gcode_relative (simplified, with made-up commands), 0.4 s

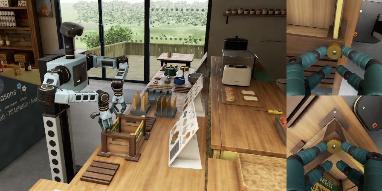R 412 -274 950, 5 7 -100, -75 66 0, 21, tips 18 -19 131, 19 19 131, -19 11 128, -19 -11 129. L 404 -11 949, -1 8 -100, -100 -10 0, 21, tips 19 18 131, 19 -19 131, -19 -11 129, -19 12 129. Base. Camera 949 -1544 1676, -22 91 -35, 97 24 0

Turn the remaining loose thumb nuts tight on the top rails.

T1 G91 G1 X2.4 Y-3.4 Z-0.1 A0.0 B0.0 C-14.3 S6.3
T2 G91 G1 X4.6 Y-0.3 Z-0.1 A0.0 B0.1 C-14.4 S5.7
